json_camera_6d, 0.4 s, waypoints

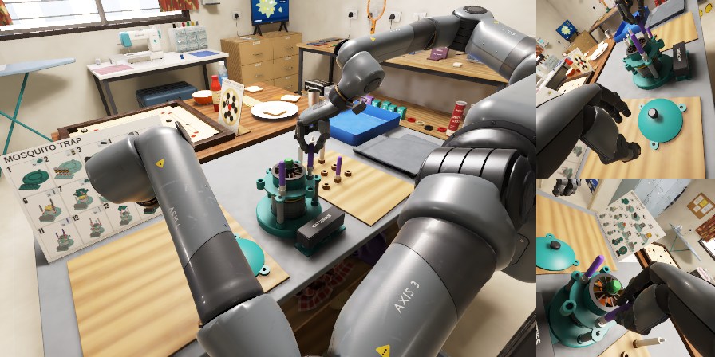R 114 -83 780, 1 80 60, -97 -13 20, 7, tips 17 33 123, 24 55 124, 6 56 125, -14 43 56. L -146 95 580, 4 83 55, -23 55 -80, 45, tips 17 -16 124, 26 -78 125, 6 -78 124, -15 -78 121. Base. Camera 598, -4 -83 -55
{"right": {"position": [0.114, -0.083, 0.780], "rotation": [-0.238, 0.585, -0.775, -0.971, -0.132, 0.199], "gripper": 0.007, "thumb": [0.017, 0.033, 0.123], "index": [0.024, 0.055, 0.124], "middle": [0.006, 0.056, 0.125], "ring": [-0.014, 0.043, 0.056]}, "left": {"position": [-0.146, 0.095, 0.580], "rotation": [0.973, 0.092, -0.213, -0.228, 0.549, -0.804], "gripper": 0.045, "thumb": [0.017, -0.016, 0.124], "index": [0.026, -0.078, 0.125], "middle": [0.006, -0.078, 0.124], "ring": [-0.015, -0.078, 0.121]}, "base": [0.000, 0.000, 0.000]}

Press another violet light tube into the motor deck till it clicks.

{"right": {"position": [0.115, -0.073, 0.786], "rotation": [-0.239, 0.587, -0.774, -0.971, -0.131, 0.200], "gripper": 0.000, "thumb": [0.017, 0.043, 0.120], "index": [0.024, 0.051, 0.122], "middle": [0.006, 0.050, 0.122], "ring": [-0.013, 0.043, 0.056]}, "left": {"position": [-0.146, 0.095, 0.580], "rotation": [0.973, 0.092, -0.214, -0.228, 0.549, -0.804], "gripper": 0.045, "thumb": [0.016, -0.015, 0.124], "index": [0.026, -0.078, 0.125], "middle": [0.006, -0.078, 0.124], "ring": [-0.015, -0.078, 0.121]}, "base": [0.000, 0.000, 0.000]}
